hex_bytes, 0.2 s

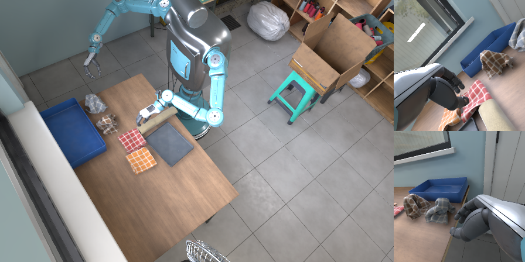R -432 1405 1127, 49 66 -57, -81 10 -58, 21, tips 15 30 124, 21 65 125, 4 67 125. L -127 1388 804, -29 93 -23, 74 37 56, 20, tips 15 -29 124, 21 -64 126, 4 -64 125. Base. Camera 1505, 12 87 48, 99 -13 0

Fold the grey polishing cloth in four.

8247F185075A738788E5980783C7F37F97DE7EF8007F17FB800800800800800800C95800800800800800800800800800800800800
